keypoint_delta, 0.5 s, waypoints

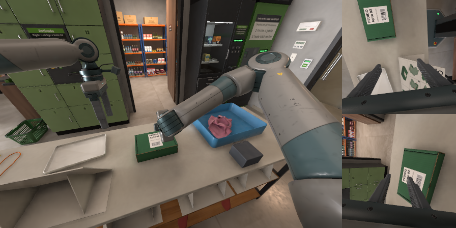R -55 407 470, -21 68 70, 20 73 -65, 47. L -276 295 398, 4 99 -12, 29 -12 -95, 100. Base. Camera 617, 0 56 83, 100 0 0

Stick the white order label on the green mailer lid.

done
